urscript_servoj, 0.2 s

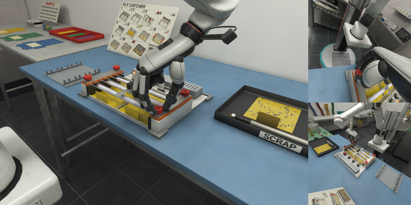R joints 24 25 91 -35 124 151, 461 -167 81, -2 -1 -100, -77 64 1, 17, tips 20 47 176, 34 85 177, 8 86 177, -14 61 79, -31 59 72. Torso joints 416. Base. Camera 77 -470 380, 66 55 -50, 65 -76 1
servoj([0.4163, 0.4409, 1.5947, -0.6106, 2.1682, 2.6425])
rq_move(223)
set_thumb([0.020, 0.047, 0.176])
set_index([0.034, 0.085, 0.177])
set_middle([0.008, 0.086, 0.177])
set_ring([-0.014, 0.061, 0.079])
set_little([-0.031, 0.059, 0.072])
set_torso([0.416])
set_base([0.000, 0.000, 0.0000])

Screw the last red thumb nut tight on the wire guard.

servoj([0.4166, 0.4406, 1.5950, -0.6085, 2.1679, 2.6434])
rq_move(215)
set_thumb([0.021, 0.045, 0.176])
set_index([0.034, 0.089, 0.177])
set_middle([0.008, 0.089, 0.178])
set_little([-0.030, 0.059, 0.072])
